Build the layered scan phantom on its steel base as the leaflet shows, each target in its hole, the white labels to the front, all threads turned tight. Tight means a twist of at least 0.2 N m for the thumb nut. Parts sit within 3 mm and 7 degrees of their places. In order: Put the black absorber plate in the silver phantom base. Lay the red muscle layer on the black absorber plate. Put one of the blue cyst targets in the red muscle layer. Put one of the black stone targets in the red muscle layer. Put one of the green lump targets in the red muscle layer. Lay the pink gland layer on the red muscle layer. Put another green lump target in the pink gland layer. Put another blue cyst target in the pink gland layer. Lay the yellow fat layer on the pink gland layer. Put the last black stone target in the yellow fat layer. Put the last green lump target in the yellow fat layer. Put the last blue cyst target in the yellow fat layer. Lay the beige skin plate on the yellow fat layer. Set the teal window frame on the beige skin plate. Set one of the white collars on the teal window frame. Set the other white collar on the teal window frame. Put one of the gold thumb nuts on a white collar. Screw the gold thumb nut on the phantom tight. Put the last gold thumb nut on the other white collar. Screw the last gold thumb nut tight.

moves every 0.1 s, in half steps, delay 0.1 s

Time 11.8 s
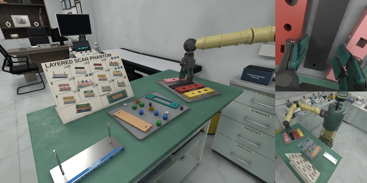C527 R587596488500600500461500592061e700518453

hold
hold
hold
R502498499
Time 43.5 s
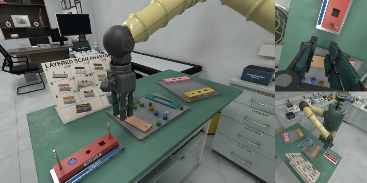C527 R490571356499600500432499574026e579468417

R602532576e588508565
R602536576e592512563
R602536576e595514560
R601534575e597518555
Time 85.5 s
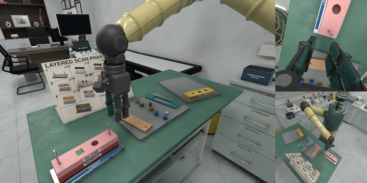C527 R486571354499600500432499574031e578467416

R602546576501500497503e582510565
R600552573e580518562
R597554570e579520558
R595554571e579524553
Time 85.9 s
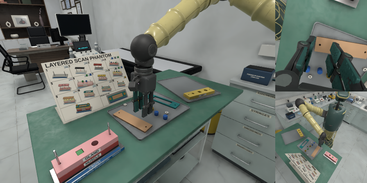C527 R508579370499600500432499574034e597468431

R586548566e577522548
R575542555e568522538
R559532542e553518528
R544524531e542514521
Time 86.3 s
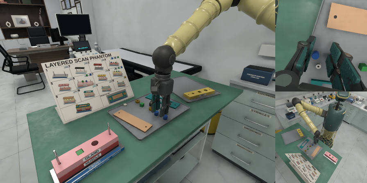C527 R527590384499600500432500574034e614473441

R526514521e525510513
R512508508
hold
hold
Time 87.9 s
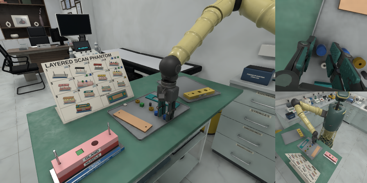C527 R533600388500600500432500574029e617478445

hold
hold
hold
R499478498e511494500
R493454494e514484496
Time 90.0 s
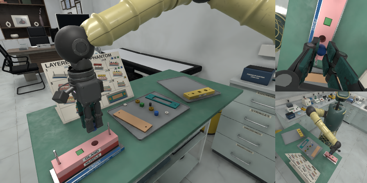C527 R464572339501600500432500574018e559472400

R501552502
R503540501e492520506
R503522501
hold
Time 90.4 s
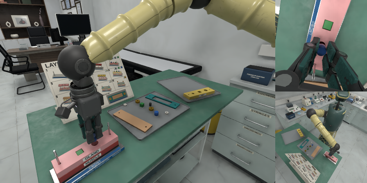C527 R463582338500600500432500574018e555477399

hold
hold
R500500500
R500504500
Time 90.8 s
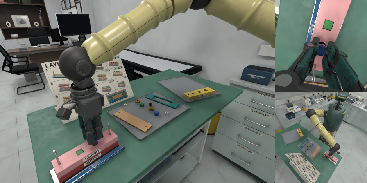C527 R463582339500600500432500574018e555478399

R500508500
R500508500
R500508500
R500506500
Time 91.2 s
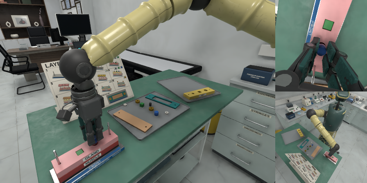C527 R463583339500600500432500574018e555478399

R502506499
R502506499
R500508500
R500510500
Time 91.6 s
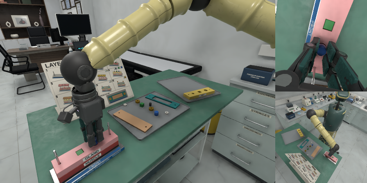C527 R464585339500600500432500574018e555479399

R500510500
R500508500
R500508500
hold
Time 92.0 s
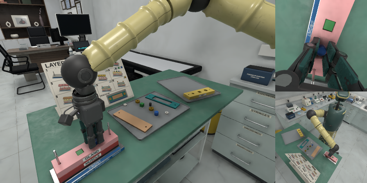C527 R463587339500600500432500574018e554480399

hold
hold
R500500500500500500511
hold
hold
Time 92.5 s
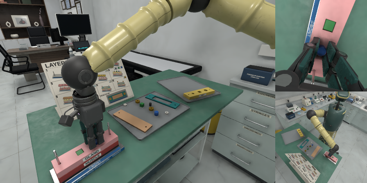C527 R463587339500600500432500574020e554480399

hold
R502496499
R502476499
R503450501500500500504e515482505
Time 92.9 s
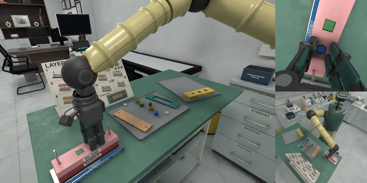C527 R463587339500600500432500574029e554480399

R509422507500502500500e529468512
R524412520500502500517e543456521
R556440546500504500500e563456545
R584478571499506498520e580466566
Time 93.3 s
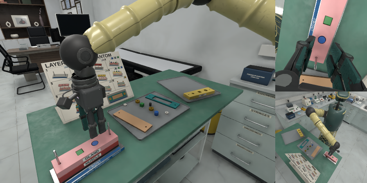C527 R466573341500600500433500574045e560473401

R599500584499508498500e588476576
R601504585499508498509e595482575
R602508583499506498500e596486572
R600514583501506497500e596492568
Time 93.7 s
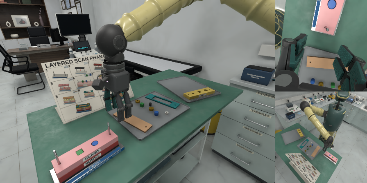C527 R486570357499600500437500578070e579467416

R599518584502508499500e597498565
R600524583501508497500e600504562
R600522583499508498500e603506559
R600522583499508498500e608512556
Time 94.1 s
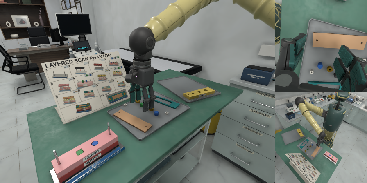C527 R507574375499600500441500581070e600466431

R600522583501508497500e611516553
R602524583501506497500e614522549
R600522583501506497500e619526545
R600522583501508497500e621534540
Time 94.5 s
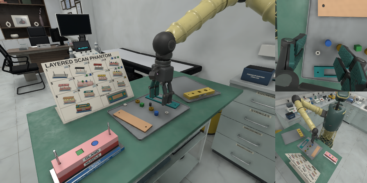C527 R529579392499600500445500584070e625469442

R600522583501508497500e628540535
R600522583502508499500e632546529
R602522583502508499500e634556524
R602522583501508497500e636566518
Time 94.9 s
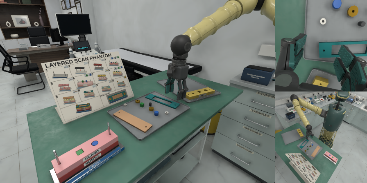C527 R550583410499600499450500587070e653478450

R600522582501506497500e637576511
R596522579501506497500e634586504
R590520575503508497500e623594498
R584518571503508497500
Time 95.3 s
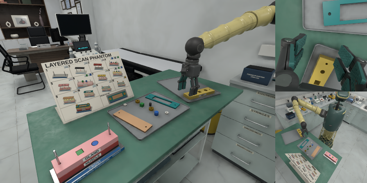C527 R571588427499600499454500589070e684495453

R577518563501506497500
R569516555501504497500
R563514552503504497500
R555514544503504497500
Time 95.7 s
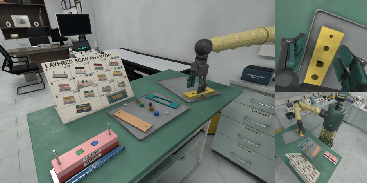C527 R588591441499600499458500591070e707521450

R546512537501504497500e545600479
R529508522e524548485
R512504508
hold
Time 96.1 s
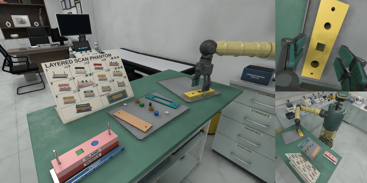C527 R597594449499600499460500592070e717542446

hold
R499498498
hold
R500508500
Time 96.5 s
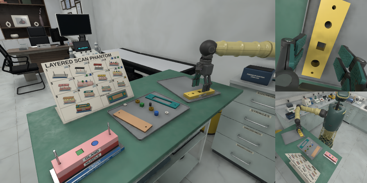C527 R597594448500600500460500592070e717541446

R499522498
R498530496
R499530498
R499524498
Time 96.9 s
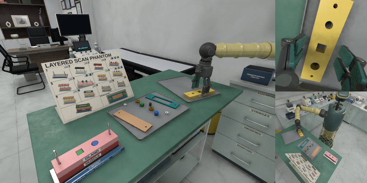C527 R597598448500600500460500592070e717541446

R499512498
hold
hold
R500498500500502500473
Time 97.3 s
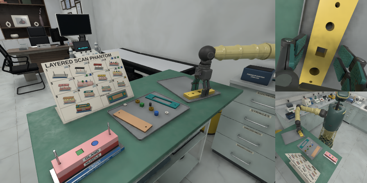C527 R597601448500600500460500592070e717541446

hold
R499500498
hold
hold
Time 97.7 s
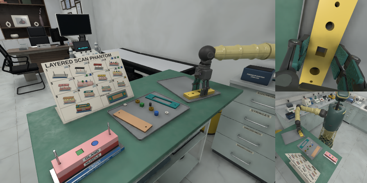C527 R597601448500600500461500592055e717541446

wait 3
R498476496
R492454491
R467446468502496499500
R440452445502494499500
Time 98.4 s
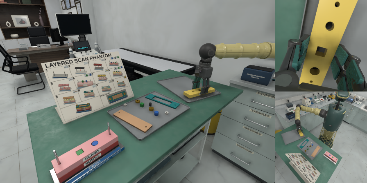C527 R597596448500600500461500592056e717540446

R423460431500494500500
R420470423498494501500
R421476421498494501500e400390516
R416476418499492503500e391402509
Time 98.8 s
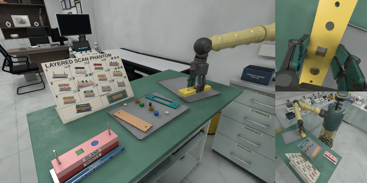C527 R583589435501600500457500590056e698510452

R410476416499492503500e382406504
R408476415499492503500e368406495
R406476412498492501500e361418489
R402474407498492501500e362428482
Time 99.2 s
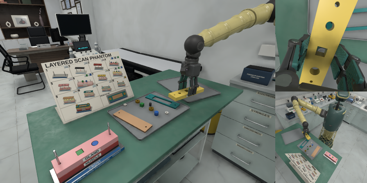C527 R564584418501600501453500588056e672488453

R400472403499492503500e363438473
R401472405499492503500e367446467
R402474407498492501500e369454462
R400476408496492502500e373462456
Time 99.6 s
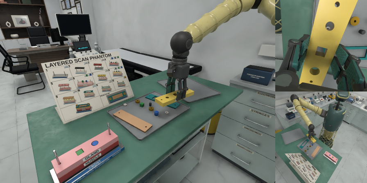C527 R543578398501600501448499585056e641474448

R399474406499492503500e378468452
R402472407499492503500e382474448
R402472407499492503500e387478444
R402476407498492501500e390486440
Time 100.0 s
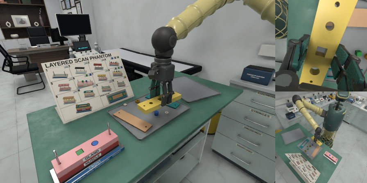C527 R522573379501600501443500582056e614466437

R401480405498492501500e393492437
R399486406499492503500e393498432
R400492408499492503500e395506431
R403498409499492503500e399512430
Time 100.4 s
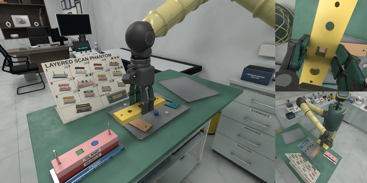C527 R501569359501600500438500579056e590464423

R406500412499492503500e407516429
R419500421499494503500e421518436
R433500435499496503500e438518446
R450500454499496503500e454514459
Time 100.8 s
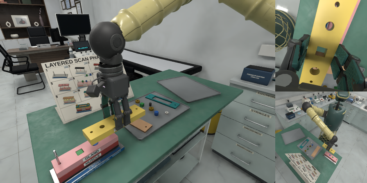C527 R481569341501600500434501575056e570467408

R464498467e468510470
R480498483
hold
hold
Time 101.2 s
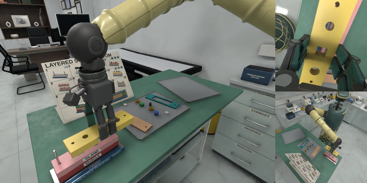C527 R473569333500600500433500574056e562469401

hold
R483498501
R466500501
R455502502
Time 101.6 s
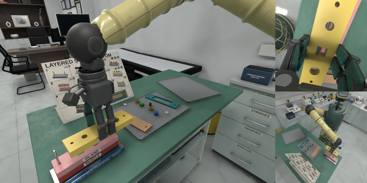C527 R472569333500600500433500574056e562470401

R450502504
R451502503e473524483
R460504502e477522486
R477508501e485514491
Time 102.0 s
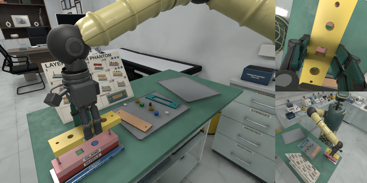C527 R462570334500600500433501574056e556474397

R494510500e493508499
R502512499
R502508499
hold
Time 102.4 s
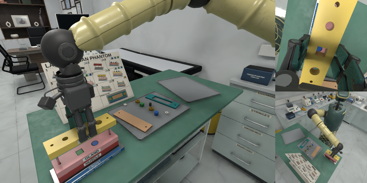C527 R459572335500600500433500574056e554476396

R499500498
hold
hold
R502510499
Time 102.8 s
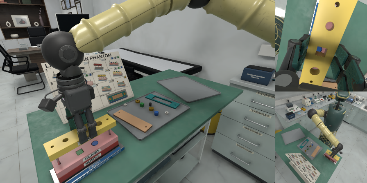C527 R458573334500600500433500574056e554477396

R502526499
R502538499
R500542500e489520500
R500538500e490522502
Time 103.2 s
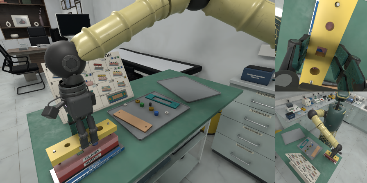C527 R459579334500600500433500574056e553479396

R500528500e492518501
R500516500
R502510499
hold
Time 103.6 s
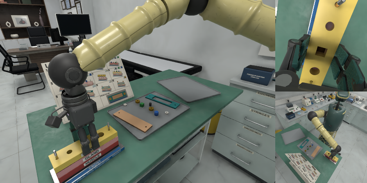C527 R459585334500600500433500574056e551482396

hold
hold
R500502500498500501512
hold
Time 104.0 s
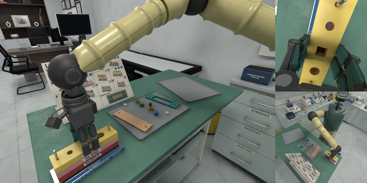C527 R459585334501600500433500574056e550482395

hold
R500500500501500502500
R500486500
R502464499
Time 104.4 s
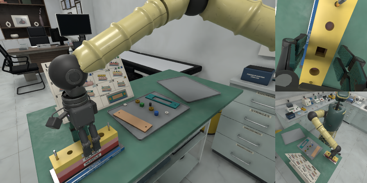C527 R459586334500600500433500574068e551483396

R508438509500498500494e523472512
R520422526500494500500e536466528
R537434556500486500480e553468549
R558468586499478498500e569482575
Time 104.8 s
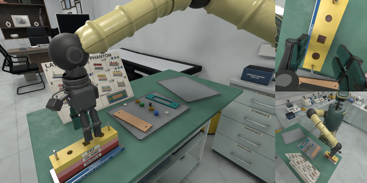C527 R462572338500600500430499572058e555477398

R573496606499474498481e579496590
R576504613499472498500e585504594
R577510611502472499492e586510590
R576520607502474499500e585516583
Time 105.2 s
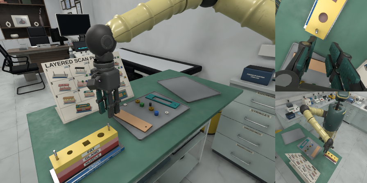C527 R477571361500600500418500557028e572475416

R573532606501474497500e583524578
R570542605501474497500e581532572
R570546605501474497500e583534567
R571546602499474498500e586534564
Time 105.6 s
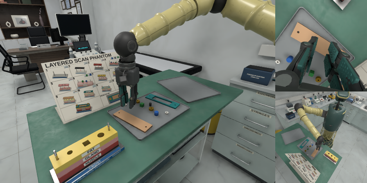C527 R493578383500600500408500539026e590480434

R571542600500474500500e588534558
R571544600502476499500e587536552
R565542592501478497500e580536544
R556536581501480497500e569530536
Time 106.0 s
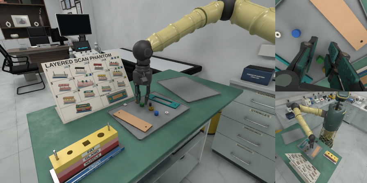C527 R508588405500600500402500521026e610487447

R544526564502484499500e557524526
R533520547502488499500
R521512530502492499500
hold
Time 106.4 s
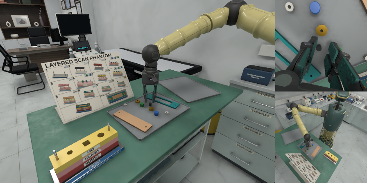C527 R517593418500600500401500510026e623493453

R501500502
R499500498500500500500
R499500498
R499506498
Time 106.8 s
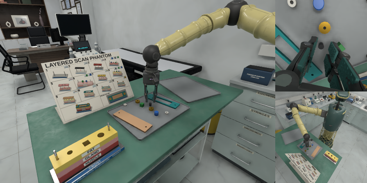C527 R518594419500600500400500509026e624494453

R500520500
R500528500
R500528500
R501520497
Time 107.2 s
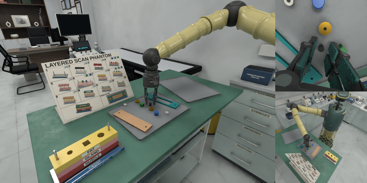C527 R518598419500600500400500509026e623495454

hold
hold
R500498500500500500474
hold
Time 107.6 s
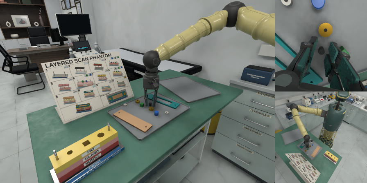C527 R518600419500600500400500509026e622495454

hold
hold
hold
hold
R498476496e504498500
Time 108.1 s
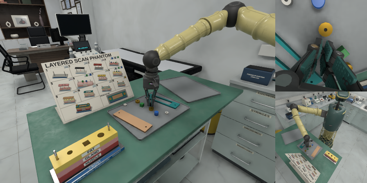C527 R518600419500600500400500509008e622496454

R493452490500502500500
R472438460500508500500
R448438429500516500500e441460468
R429444404502520499500e417460459
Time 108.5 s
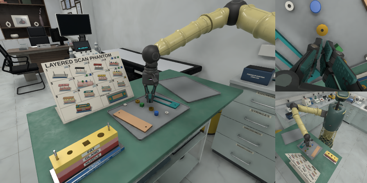C527 R516592415500600500401500512008e621492452

R423452396500522500500e405462451
R422452394498524501500e405462445
R425452395498524501500e409464439
R424454393500524500500e412466435
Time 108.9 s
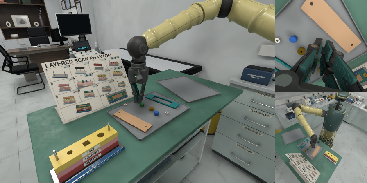C527 R500580394500600500404500528008e602483442

R422454394500524500500e412468431
R422458392499524503500e414472426
R422464394499522503500e417478422
R422476392499524503500e415486417
